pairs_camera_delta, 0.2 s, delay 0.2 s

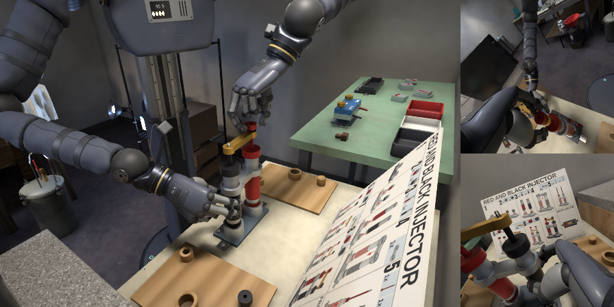R -2 103 590, 73 26 63, 53 37 -76, 30, tips 15 25 124, 24 70 125, 7 69 124, -10 43 56, -22 42 51. L 48 -68 581, 6 88 48, 94 -21 26, 32, tips 15 -23 125, 24 -70 125, 6 -70 125, -10 -41 65, -21 -39 58. Base. Camera 475, -6 -88 -47

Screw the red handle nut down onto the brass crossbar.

R: position x=+0 y=+3 z=+2 rotation rx=+0.1 ry=-0.1 rz=+0.2 grip=-15 thumb thumb_x=+2 thumb_y=+34 thumb_z=-13 index index_x=-2 index_y=-19 index_z=-6 middle middle_x=-1 middle_y=-17 middle_z=-7 ring ring_x=+0 ring_y=+0 ring_z=+0 little little_x=+1 little_y=-1 little_z=+1 | L: position x=-1 y=+0 z=+0 rotation rx=-2.0 ry=-25.4 rz=-13.4 grip=-1 thumb thumb_x=+0 thumb_y=+0 thumb_z=+0 index index_x=+0 index_y=+0 index_z=+0 middle middle_x=+0 middle_y=-1 middle_z=+0 ring ring_x=+0 ring_y=+1 ring_z=+1 little little_x=+0 little_y=+0 little_z=+1 | base forward=+0 left=+0 turn_left=+0.0
